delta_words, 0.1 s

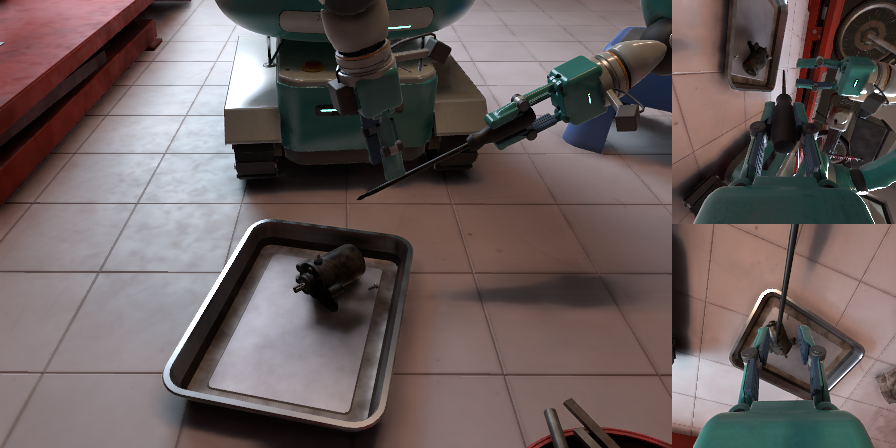R 65 347 628, 23 97 7, 37 -2 -93, 36. L 223 319 663, -89 42 -16, -42 -91 -7, 22. Camera 566, 0 58 81, 100 0 0

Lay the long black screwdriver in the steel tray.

R right 37 up 26 away 11 tipaway 2 cw 7 tipright 6 L left 1 up 1 tipaway 0 close 22
